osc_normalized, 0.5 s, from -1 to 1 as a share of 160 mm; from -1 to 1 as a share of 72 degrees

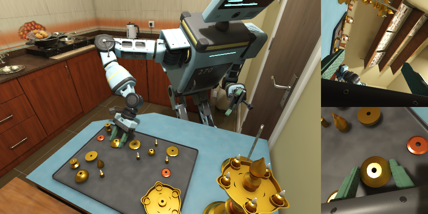R 275 -626 20, 28 -57 -77, -90 -44 0, 57. L 347 -37 122, 53 -82 21, 2 26 96, 110. Base. Camera 858 -633 578, -77 31 -56, 38 93 -1

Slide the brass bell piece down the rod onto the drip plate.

[0.029, 0.034, 0.410, -0.005, -0.001, 0.017, 0.15, 0.000, 0.000, 0.000, 0.000, 0.000, 0.000, -1.00, 0.000, 0.000, 0.000]
